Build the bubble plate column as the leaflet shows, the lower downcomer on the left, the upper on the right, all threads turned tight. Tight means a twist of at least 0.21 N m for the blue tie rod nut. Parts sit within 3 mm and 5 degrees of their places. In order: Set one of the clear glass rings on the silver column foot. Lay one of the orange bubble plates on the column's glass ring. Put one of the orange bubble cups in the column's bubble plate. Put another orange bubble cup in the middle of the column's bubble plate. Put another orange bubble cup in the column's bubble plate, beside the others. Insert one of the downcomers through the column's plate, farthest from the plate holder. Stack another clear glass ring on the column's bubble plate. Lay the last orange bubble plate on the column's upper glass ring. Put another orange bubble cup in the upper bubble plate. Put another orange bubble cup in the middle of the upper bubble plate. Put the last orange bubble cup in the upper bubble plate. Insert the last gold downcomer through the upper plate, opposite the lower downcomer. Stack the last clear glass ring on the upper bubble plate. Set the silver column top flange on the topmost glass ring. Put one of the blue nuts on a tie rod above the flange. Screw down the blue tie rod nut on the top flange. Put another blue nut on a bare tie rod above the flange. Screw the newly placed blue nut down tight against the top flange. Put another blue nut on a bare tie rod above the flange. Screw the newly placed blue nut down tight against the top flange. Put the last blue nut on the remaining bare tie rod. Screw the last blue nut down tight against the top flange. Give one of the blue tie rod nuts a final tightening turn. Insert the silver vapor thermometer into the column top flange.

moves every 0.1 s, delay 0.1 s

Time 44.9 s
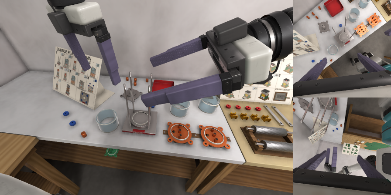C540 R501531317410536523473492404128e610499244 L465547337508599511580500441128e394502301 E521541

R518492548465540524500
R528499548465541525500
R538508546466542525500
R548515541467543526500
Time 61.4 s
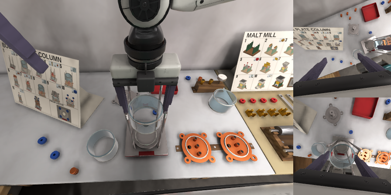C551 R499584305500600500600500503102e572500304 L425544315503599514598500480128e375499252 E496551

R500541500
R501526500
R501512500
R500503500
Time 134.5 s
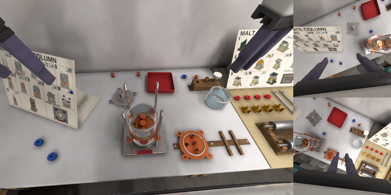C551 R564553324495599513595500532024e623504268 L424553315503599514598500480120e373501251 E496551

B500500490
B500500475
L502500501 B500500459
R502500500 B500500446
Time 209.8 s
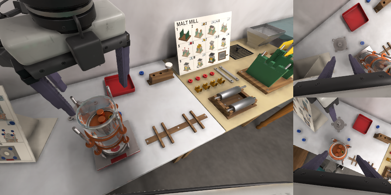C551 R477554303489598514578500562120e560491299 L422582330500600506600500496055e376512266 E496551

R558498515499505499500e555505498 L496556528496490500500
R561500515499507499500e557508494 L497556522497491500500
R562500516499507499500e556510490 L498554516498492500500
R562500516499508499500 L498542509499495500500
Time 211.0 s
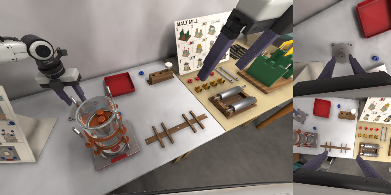C551 R556554322494599513594501534120e621510276 L421614340500600500599500512055e383524279 E496551

R528500508500502499500
R514500504
R504500502
hold
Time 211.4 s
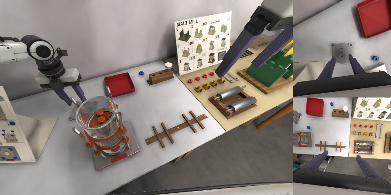C551 R564554324495599513595501533120e624512273 L421614340500600500599500512055e383524279 E496551

hold
L501511500
L501522500
L500525499
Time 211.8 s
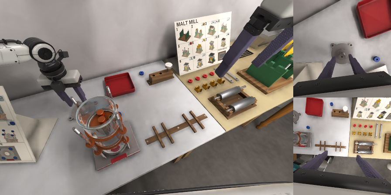C551 R564554324495599513595500533120e624512273 L421619340500600500599500512055e384526280 E496551

L500521500e503507504
L500512500e502502502
hold
hold
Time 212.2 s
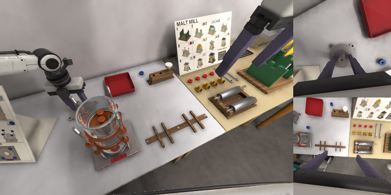C551 R564554324495599513595500533120e624512273 L421624340500600500599500512055e384527281 E496551

L500500500500500501465
hold
hold
hold
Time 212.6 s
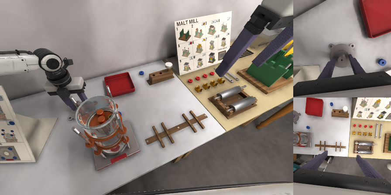C551 R564553324495599513595500533120e624512273 L421624340499600500599501512047e385527282 E496551

hold
hold
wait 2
L500487500500501500500
L501472500500505500500
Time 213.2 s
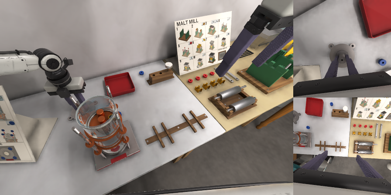C551 R564553324495599513595500533120e624512273 L421624340499600499599501511029e384527281 E496551

L505454499501512499500
L508442494500520499500e495476489
L511439491500526500500e497474490
L514441489500529500500e498477490
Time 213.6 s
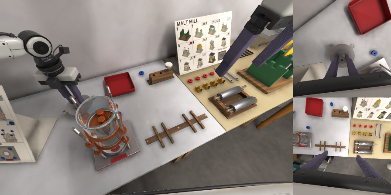C551 R564554324495599513595500533120e624512273 L423604338500600500599500489029e382518277 E496551

L515443487500531500500e500480492
L515443487500532500500e501480492
L516443487500532500500e503480494
L517443486500531500500e505480495
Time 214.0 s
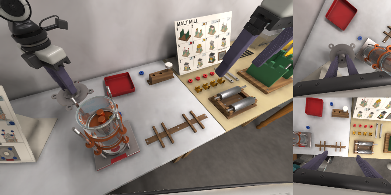C551 R564554324495599513595500533120e624512273 L429580332500600499583500444029e383509274 E496551

L517442486500528500500e507480496
L518443485500524500500e509479497
L523451481501515500500e510479497
L529461475501507500500e510480497
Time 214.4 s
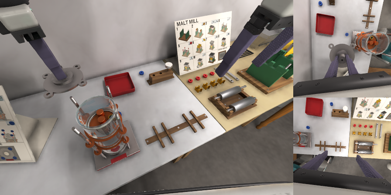C551 R564554324495599513595500533120e624512273 L437556326500600500555500416029e387500272 E496551

L537472467e512481498
L543480462e514481500
L545485461e517481501
L542489464e518482502
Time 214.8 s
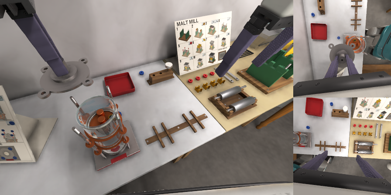C551 R564554324495599513595500533120e624512273 L454545311499600501552501414029e393492272 E496551

L532499472e514488502
L521510481e508495503
L511518490e502502505
L505519496e500505505
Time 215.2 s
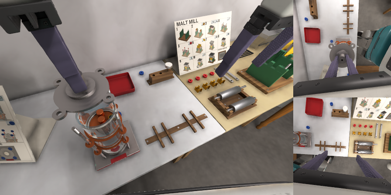C551 R564554324495599513595500533120e624512273 L466547300499600501552501414029e396489273 E496551

L502512499e499503502
hold
hold
hold
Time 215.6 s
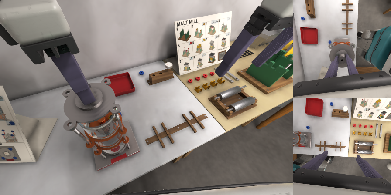C551 R564554324495599513595500533120e624512273 L467552299500600500552500415029e396490274 E496551

L499504500
L499509500
L499511500
L500508500
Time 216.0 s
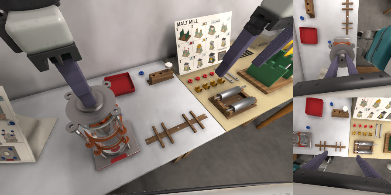C551 R564554324495599513595500533120e624512273 L466556299500600500552500415029e396492275 E496551

L500504500
hold
hold
hold
L500504500
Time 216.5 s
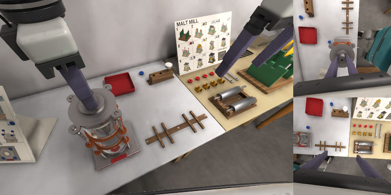C551 R564554324495599513595500533120e624512273 L466557299500600500552500415029e395492275 E496551

L500510500
L500510500
L500506500
L500502499
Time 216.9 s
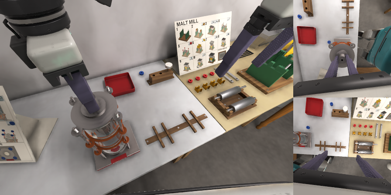C551 R564554324495599513595500533120e624512273 L466561299500600500552500415029e395494276 E496551

L500501499
hold
hold
L500500500500501500515
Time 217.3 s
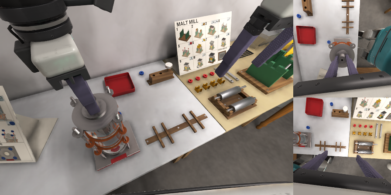C551 R564554324495599513595500533120e624512273 L466562299500600500552500415029e395494276 E496551

hold
hold
hold
hold
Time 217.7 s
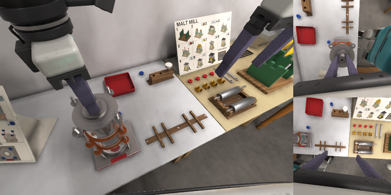C551 R564554324495599513595500533120e624512273 L466562299500600500551500414035e395494277 E496551

hold
hold
hold
L500488500e501493495
L500475501
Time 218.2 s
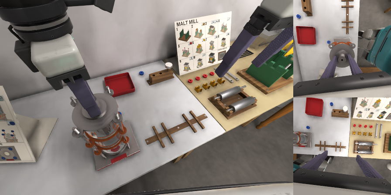C551 R564554324495599513595500533120e624512273 L466560299500600500551500414044e395493276 E496551

L501467503499499500500
L500467507499498502500
L500479517498497503500
L500494527497496504500e519496512
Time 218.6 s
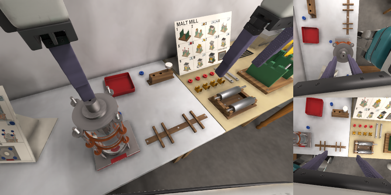C551 R564554324495599513595500533120e624512273 L466547303498600498554500416044e399489276 E496551

L499509540496495507500e527501521
L499520548495493508500e534508528
L500531547495494507500e531515529
L500540542497496504500e524520526
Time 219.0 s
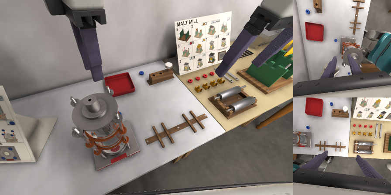C551 R564554324495599513595500533120e624512273 L466555322488599489561499421044e412492287 E496551

L500551531500498502500e513524520
L500559520e505526516
L500563511e500527514
L500564504e498527512
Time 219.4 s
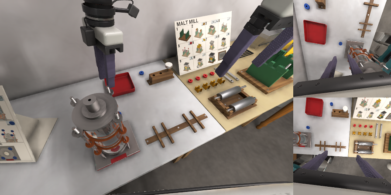C551 R564554324495599513595500533120e624512273 L466580332486598488562500422044e416504295 E496551

L500564500e499528511
L500563500e501529510
L501561500e503528509
L501555500
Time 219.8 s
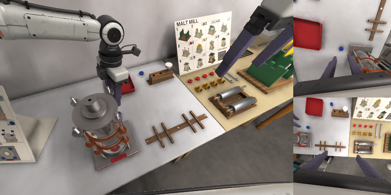C551 R564554324495599513595500533120e624512273 L466608332486598489562500422044e417516299 E496551

L500542500
L500528500
L500513500
L500504500
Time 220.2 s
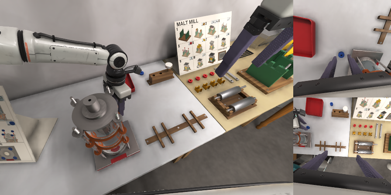C551 R564554324495599513595500533120e624512273 L466621332486598489562500422044e419524301 E496551

hold
hold
L498507500
L497515501
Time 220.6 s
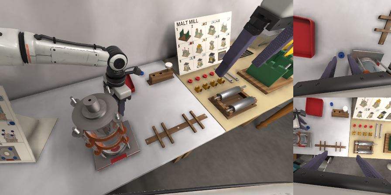C551 R564554324495599513595500533120e624512273 L466623332486598489562500422044e418525301 E496551

L497518501
L499515501
L500508500
L500502500
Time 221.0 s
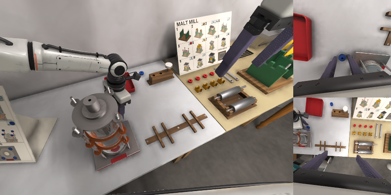C551 R564554324495599513595500533120e624512273 L465629332486598489562500422044e419529302 E496551

hold
L500500500500499500470
hold
L500500500500500500500
Le502495500
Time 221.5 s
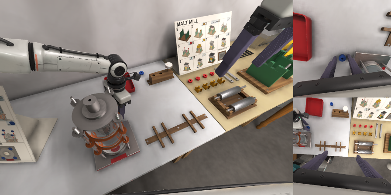C551 R564554324495599513595500533120e624512273 L465629332486598489563500422034e419529302 E496551

hold
hold
hold
hold
L501486500
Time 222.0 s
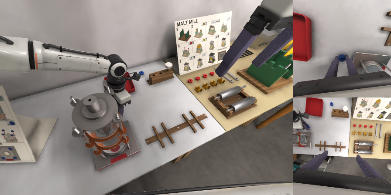C551 R564554324495599513595500533120e624512273 L465629332486598489563500422028e419528302 E496551

L501471500
L500455500
L499444500
L500439499e495468491
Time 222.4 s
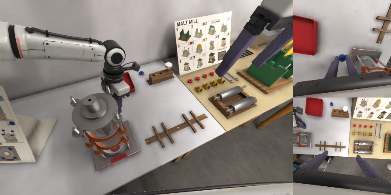C551 R564554324495599513595500533120e624512273 L465610332487599490563500422028e416518299 E496551

L500437498e498467490
L501436497e499469489
L502437495e501471489
L503437492e502472488
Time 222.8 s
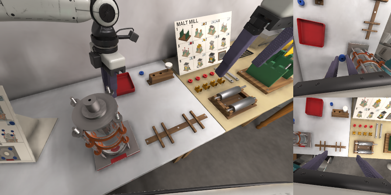C551 R564554324495599513595500533120e624512273 L466582331487599490563500422028e415504294 E496551

L505438488e503474488
L507443483e504474487
L508450479e505476487
L508464480
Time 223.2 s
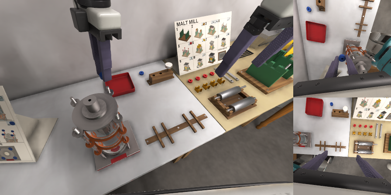C551 R564554324495599513595500533120e624512273 L469557324487599490563500422028e416493288 E496551

L506478484
L503490492
hold
hold
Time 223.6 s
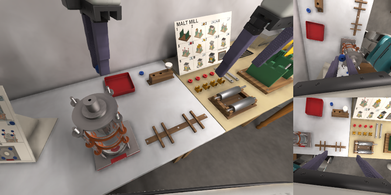C551 R564554324495599513595500533120e624512273 L470550320486598489563500422028e416490287 E496551

L500501500
L500500499
L503498493
L505497487
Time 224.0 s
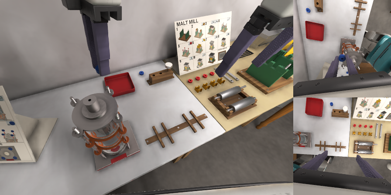C551 R564554324495599513595500533120e624512273 L471550318487598489563500422028e416490286 E496551

L505508488
L503520492
L501522497e498505503
R500500500 L500517499e499503502
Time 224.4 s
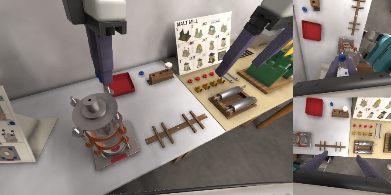C551 R564554324495599513595500533120e624512273 L472557315486598489563500422028e415491287 E496551

L501514499e499504502
L500512500
L500512500
L500511500
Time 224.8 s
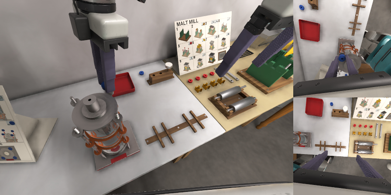C551 R564554324495599513595500533120e624512273 L472562314486598489563500422028e415492288 E496551

L500506500
hold
L501501500
hold
L500500500
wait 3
L500500500500500500510
L500500500500500500508
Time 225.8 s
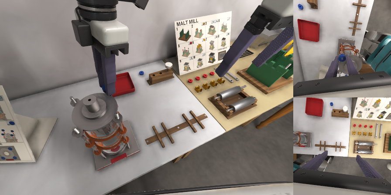C551 R564554324495599513595500533120e624512273 L472563314486598489563500422028e414493288 E496551

hold
hold
hold
hold
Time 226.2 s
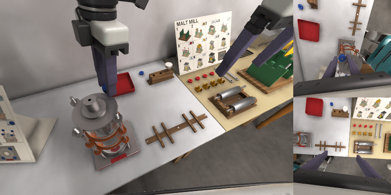C551 R564554324495599513595500533120e624512273 L472563314486598489563500422036e414493288 E496551

hold
hold
L500488500
L500476500500499500500
L501473500501490499503
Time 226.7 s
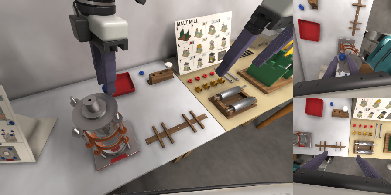C551 R564554324495599513595500533120e624512273 L472558314487598489563500423036e415492287 E496551

L501478499502480499500
L500487499502471498500e495489489
L501494500503464498500e493489488
L502497500504462498500e493490488
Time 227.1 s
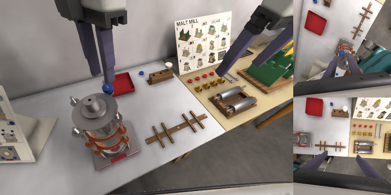C551 R564554324495599513595500533120e624512273 L473552314494599489589500455039e413487283 E496551

L501498500504462499500
L500499501504462499500
L500501501504462500500e496489487
L500502501504462501500
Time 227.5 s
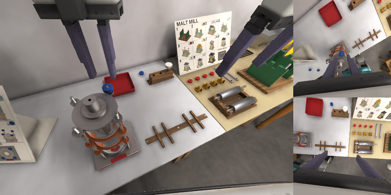C551 R564554324495599513595500533120e624512273 L473551314500600494599500512039e410483277 E496551

L500503501504463501500
L500506501504466501500e503489488
L499511500503472501500e505490491
L499517500501484501500e503496498
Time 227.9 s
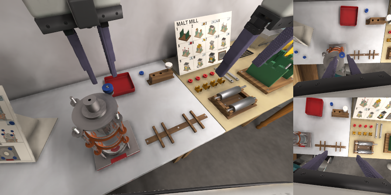C551 R564553324495599513595500533120e624512273 L473554315500600500581500559039e411478272 E496551

L500519500
L500513500
L500504500
hold
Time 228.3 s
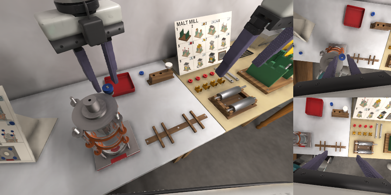C551 R564554324495599513595500533120e624512273 L472560315500600500578500563039e412479274 E496551

hold
L500508500
L500515500500500500475
L500511500
L500503500
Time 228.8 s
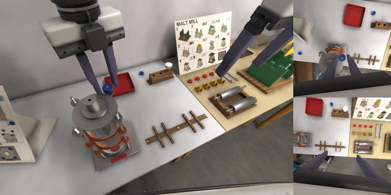C551 R564554324495599513595500533120e624512273 L472564315500600499578501562039e411480275 E496551

hold
hold
L500500499500500500500
hold
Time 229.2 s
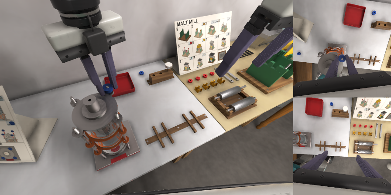C551 R564554324495599513595500533120e624512273 L473564315500600500578500562028e411480275 E496551

hold
L500500500500523500500
L500500500500547500500e491513508
L500500500500555500500
L500500500500555500500e491515510
